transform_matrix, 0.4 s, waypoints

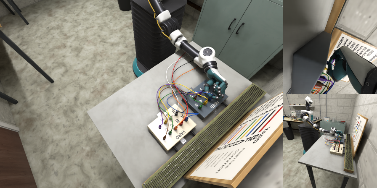R 776 -369 69, 35 -90 -26, 94 34 9, 0, tips 16 38 106, 19 53 108, 7 45 63, -10 43 56, -22 42 51. Base. Camera 829 -791 694, -40 26 -88, 62 78 -5
matrix: -0.008 0.938 0.347 0.776 0.275 0.335 -0.901 -0.369 -0.961 0.088 -0.261 0.069; gripper: 0.000; thumb: 0.016 0.038 0.106; index: 0.019 0.053 0.108; middle: 0.007 0.045 0.063; ring: -0.010 0.043 0.056; little: -0.022 0.042 0.051
base: 0.000 0.000 0.000

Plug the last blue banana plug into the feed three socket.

matrix: -0.004 0.938 0.347 0.776 0.280 0.334 -0.900 -0.369 -0.960 0.094 -0.264 0.070; gripper: 0.001; thumb: 0.018 0.045 0.103; index: 0.020 0.046 0.105; middle: 0.007 0.044 0.063; little: -0.021 0.042 0.051
